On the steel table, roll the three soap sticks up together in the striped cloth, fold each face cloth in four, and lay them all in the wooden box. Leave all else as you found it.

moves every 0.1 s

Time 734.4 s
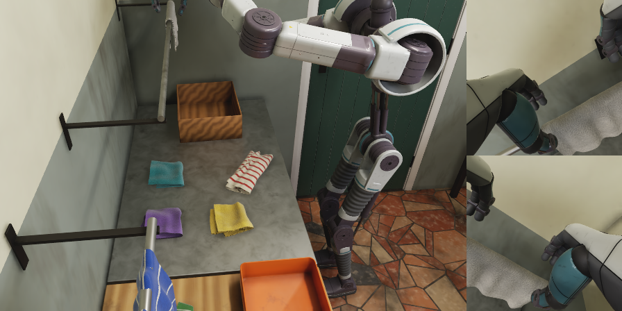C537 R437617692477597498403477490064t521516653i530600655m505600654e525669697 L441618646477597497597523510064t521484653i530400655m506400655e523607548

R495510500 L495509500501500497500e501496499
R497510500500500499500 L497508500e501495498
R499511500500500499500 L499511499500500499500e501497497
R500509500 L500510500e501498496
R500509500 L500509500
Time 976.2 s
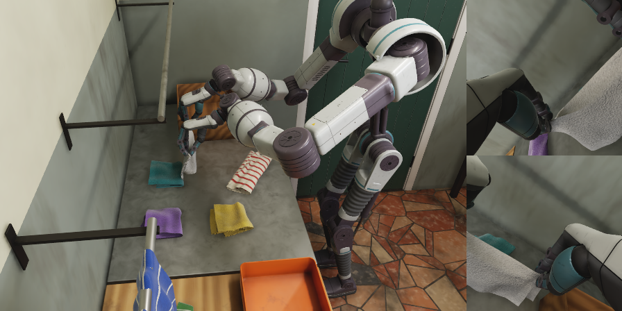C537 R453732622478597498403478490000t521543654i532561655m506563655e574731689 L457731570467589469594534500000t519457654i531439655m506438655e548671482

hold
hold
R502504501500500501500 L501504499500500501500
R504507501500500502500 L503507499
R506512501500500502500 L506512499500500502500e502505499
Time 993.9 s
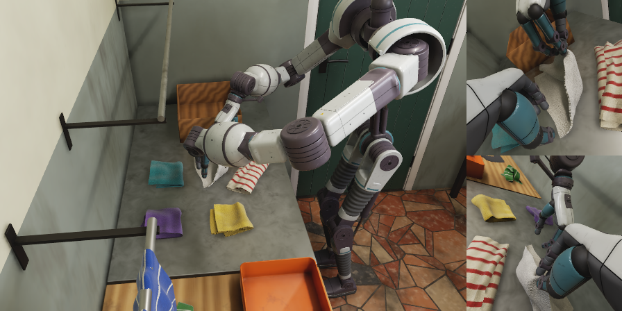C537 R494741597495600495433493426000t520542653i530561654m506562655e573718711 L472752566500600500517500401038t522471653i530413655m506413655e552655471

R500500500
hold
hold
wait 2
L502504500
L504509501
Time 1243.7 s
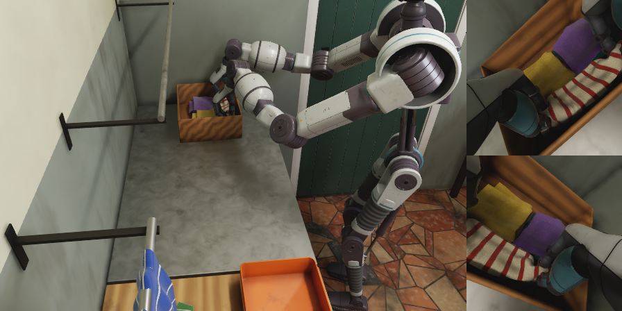C537 R490752718528596510404528498000t522547653i534564655m506557653e610704702 L496750668529596498596471494000t523448652i530426654m506431654e554706562

R498507500500501497500 L498507500500500497500e494493498
R498507500500500497500 L499507499500499497500e495494499
R499506500500500497500 L499506499500499498500e497496500
R500506501500500498500 L499505499500500498500
R500505501500500499500 L500504500
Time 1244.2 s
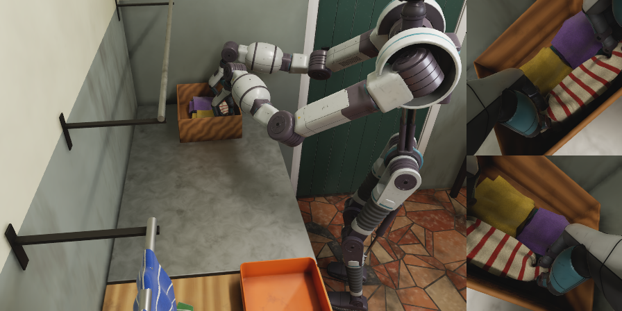C537 R489755718533594510406533499000t522547653i534564655m506557653e607703700 L496753668533594498594467494000t523448652i530426654m506431654e552703562

R499503500500500499500 L500503500500500498500
L499501500500500499500
L499500500
hold
hold
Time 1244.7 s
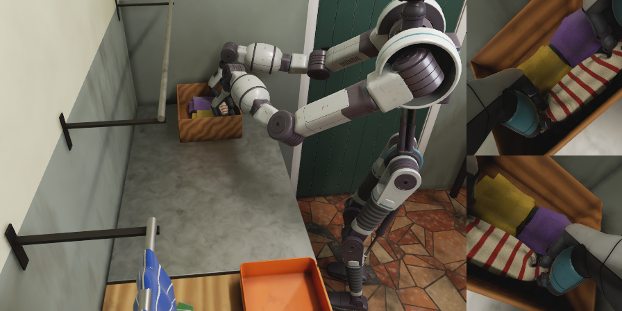C537 R489756718534594509406534499000t522547653i534564655m506557653e606703700 L496754668534594498594466494000t523448652i530426654m506431654e552703563

R500500500
Rt502524490i495483492m501497497 Lt502480491i499513495m500505497
Rt501507496i497499498m500510501 Lt500497497i500504498m500496499
Rt500490500i498509498m500523502 Lt499515501i500493501m500487501
Rt501484501i500512498m500519501 Lt499520501i500490501m500486501
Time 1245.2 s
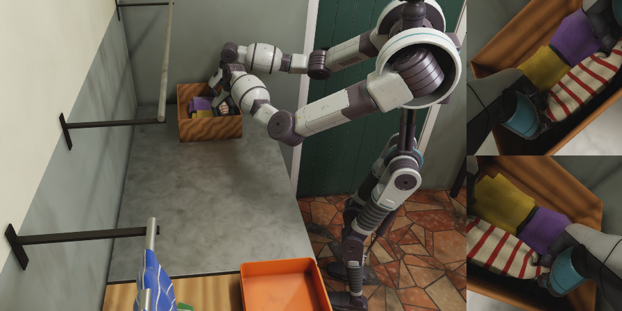C537 R489756718534594510406534499001t521547651i530568655m506568654e606703700 L496754668534594498594466494005t522451651i530425653m506426653e552703563

Rt501482502i499519500m500516501 Lt499520502i500489501m500489501
Rt500491501i500513501 Lt500509501i500495501
Rt500498500i500505500 Li500499500m500499500
Ri500499500 Li500501500
Ri500499500
R499500500 L499500500
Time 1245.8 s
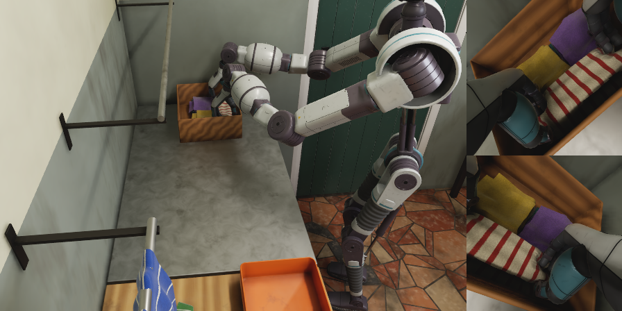C537 R489756718534594510406534499032t522531653i530584654m506584655e606703700 L496754668534594498594466494033t522469653i530416655m506416654e552703563

hold
R499499500 L499499499
R499499501 L499499499
R498499501 L498499499
hold
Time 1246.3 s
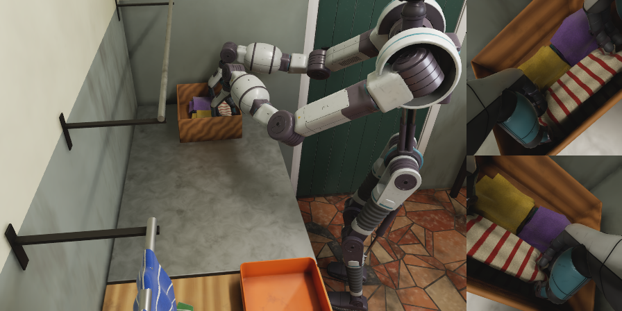C537 R488756718534594509406534499032t522532653i530584654m506584655e605702700 L495754668534594498594466494033t522469653i530416655m506416654e552703562

R499499500 L499499500
R499499500 L499499500
R498498500 L499499499
R498498500 L499498499
R499498500 L499498499
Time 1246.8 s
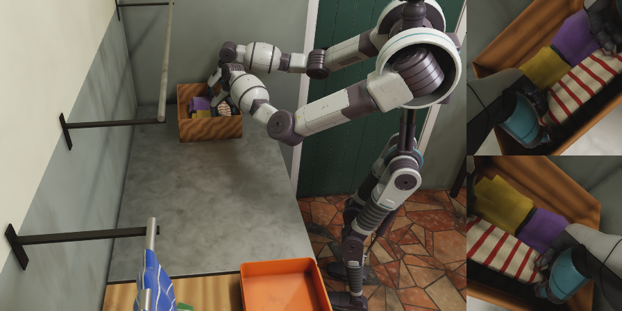C537 R488755718534594509406534499032t522532653i530584654m506584655e604702699 L495753667534594498594466494033t522469653i530416655m506416654e552703562

R499497501 L498496499
R499495501500500501500 L498495499500500501500
R498494501 L498494499
R499494501500500501500 L499494499500500501500
R498492500500500501500 L499493499500500501500
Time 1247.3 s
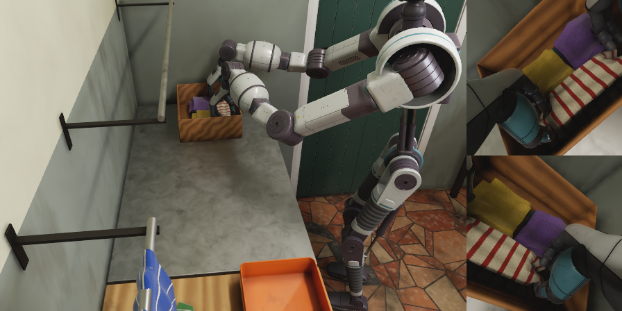C537 R487753718533594510406533499032t522532653i530584654m506584655e604701700 L494751667533594498594467494033t522469653i530416655m506416654e551702562

R498491500500500502500 L498491499500500502500
R497489500500500503500 L498489499500500503500
R498488501500500503500 L498488499500500503500
R498486500500499504500 L498487500500500503500
R498487500500499504500 L497486500500500504500
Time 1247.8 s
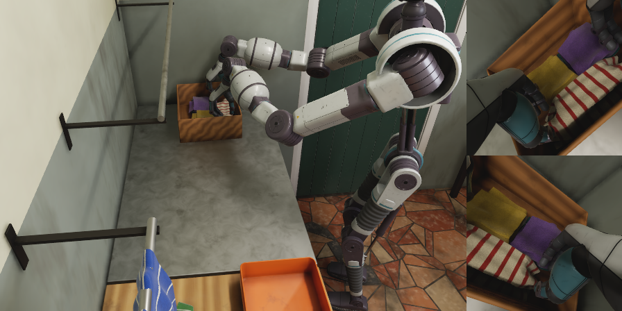C537 R485747718527596510404528498032t522532653i530584654m506584655e605701701 L493745667528596498596471494033t522469653i530416655m506416654e550701560

R498489500500500503500 L498488500500500504500
R498491501499500502500 L498491500
R499494500 L498494500500500501500
R500498500500500501500
R500500500 L500500500
